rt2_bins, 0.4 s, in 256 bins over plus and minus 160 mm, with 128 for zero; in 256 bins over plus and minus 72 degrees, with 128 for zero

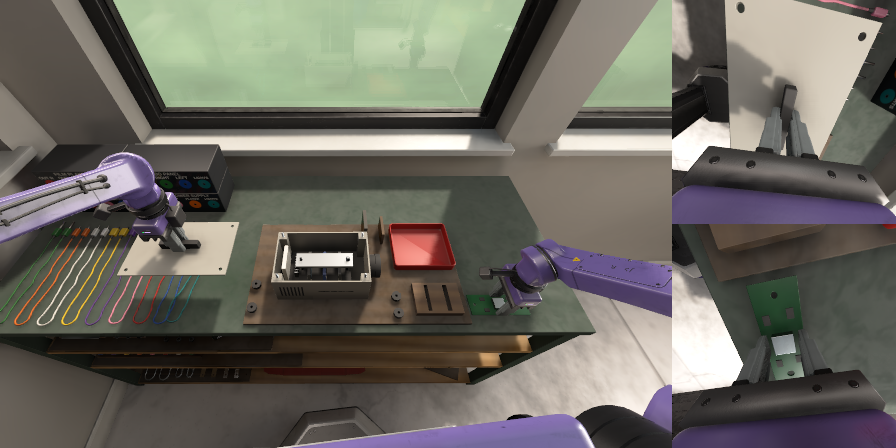R 383 -465 15, 0 0 -100, 100 -10 0, 40. L 537 319 180, 0 0 -100, 100 -9 0, 13. Base. Head -6 52. Camera 126 -7 726, 62 -6 -78, -10 -100 0

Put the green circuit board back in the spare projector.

0 127 127 133 128 128 128 198 128 128 128 128 128 128 235 128 128 128 128 128
